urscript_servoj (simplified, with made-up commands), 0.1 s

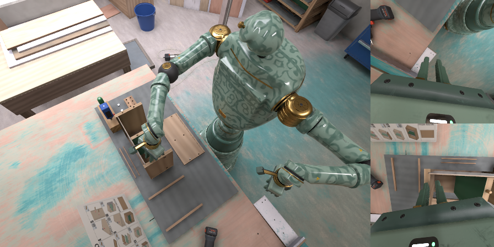R joints 89 -1 -82 52 102 -97 68, 605 21 297, 26 8 -96, 25 -97 -2, 16. L joints 91 103 -82 139 133 -115 8, 249 407 321, 0 0 -100, -91 -41 0, 18. Torso joints 422. Base. Camera 651 315 1183, -28 -35 -89, -83 56 4
right: servoj([1.5590, -0.0190, -1.4312, 0.9080, 1.7800, -1.6917, 1.1907])
right: rq_move(218)
left: servoj([1.5964, 1.8000, -1.4264, 2.4261, 2.3181, -2.0030, 0.1398])
left: rq_move(214)
set_torso([0.422])
set_base([0.000, 0.000, 0.0000])

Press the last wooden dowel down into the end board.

right: servoj([1.5843, -0.0271, -1.4233, 0.9005, 1.8082, -1.7351, 1.2060])
left: servoj([1.5971, 1.8021, -1.4244, 2.4290, 2.3208, -2.0044, 0.1419])
set_base([0.000, 0.000, 0.0001])
